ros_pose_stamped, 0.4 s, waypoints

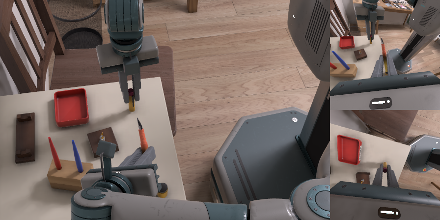R 581 36 875, 0 0 -100, -100 -3 0, 14. L 593 262 958, -44 -70 -56, -90 32 30, 13. Base. Camera 681 789 1787, -15 -60 -79, -97 24 0
right_pose: {position: {x: 0.5814, y: 0.0361, z: 0.8752}, orientation: {x: -0.718, y: 0.696, z: -0.001, w: 0.000}}
right_gripper: {position: 0.0142}
left_pose: {position: {x: 0.5928, y: 0.2621, z: 0.9582}, orientation: {x: 0.566, y: -0.679, z: 0.147, w: 0.445}}
left_gripper: {position: 0.0128}
base: {forward: 0.0000, left: 0.0000, turn_left: 0.000}

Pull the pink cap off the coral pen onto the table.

right_pose: {position: {x: 0.5821, y: 0.0360, z: 0.8732}, orientation: {x: -0.718, y: 0.696, z: 0.000, w: 0.000}}
right_gripper: {position: 0.0302}
left_pose: {position: {x: 0.5933, y: 0.2616, z: 0.9579}, orientation: {x: 0.567, y: -0.679, z: 0.149, w: 0.443}}
left_gripper: {position: 0.0001}
base: {forward: 0.0006, left: 0.0003, turn_left: 0.000}
